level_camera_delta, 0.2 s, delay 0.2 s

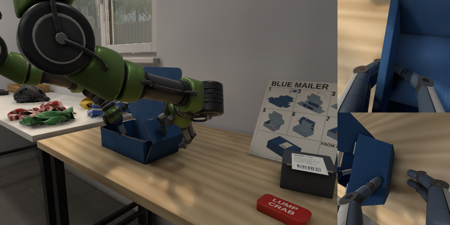R 18 232 730, -9 78 62, 80 43 -43, 55, tips 0 -36 145, 12 37 146, -12 37 146. L -203 310 946, 11 91 39, 78 17 -61, 2, tips 0 7 142, 12 -13 145, -12 -12 146. Base. Camera 330, 0 21 98, 100 -1 0

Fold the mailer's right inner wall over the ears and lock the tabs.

R463509535503498504505t500495501i500500500m500501500 L498509498498500500498t500478487i500522490m500523490 B500500500
